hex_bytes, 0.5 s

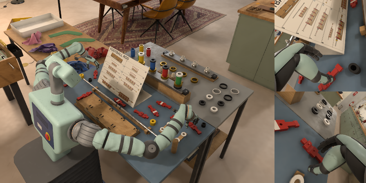R 330 1040 942, -2 100 0, 82 2 58, 47, tips 13 10 104, 18 69 106, 4 69 105. L -351 1005 1507, 0 100 -1, -100 0 2, 55, tips 13 -6 105, 18 -74 106, 3 -74 106. Base. Camera 1089, 0 64 77, 100 0 0

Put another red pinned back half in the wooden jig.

7EE9BF8AB7F47E48F36858008008008008008008008008006717DDA5C7FC8126EC4EA800800800800800800800800800800800800
